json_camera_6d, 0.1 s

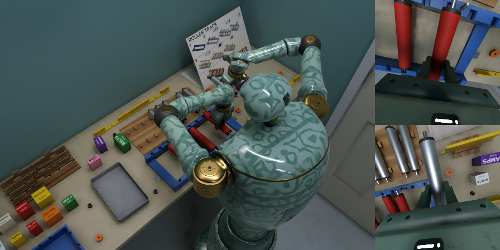R 190 -182 1591, -18 44 88, 74 -52 42, 31. L 152 -1 1528, -2 62 79, 73 -53 43, 31. Base. Camera 2134, 1 -62 -79
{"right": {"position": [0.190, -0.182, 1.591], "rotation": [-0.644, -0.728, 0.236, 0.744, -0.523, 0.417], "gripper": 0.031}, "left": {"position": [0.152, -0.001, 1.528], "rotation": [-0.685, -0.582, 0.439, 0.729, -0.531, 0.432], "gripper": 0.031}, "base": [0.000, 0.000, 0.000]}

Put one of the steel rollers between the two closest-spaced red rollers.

{"right": {"position": [0.190, -0.182, 1.590], "rotation": [-0.643, -0.729, 0.233, 0.744, -0.523, 0.417], "gripper": 0.000}, "left": {"position": [0.151, 0.002, 1.531], "rotation": [-0.684, -0.583, 0.438, 0.729, -0.533, 0.430], "gripper": 0.000}, "base": [0.000, 0.000, 0.000]}
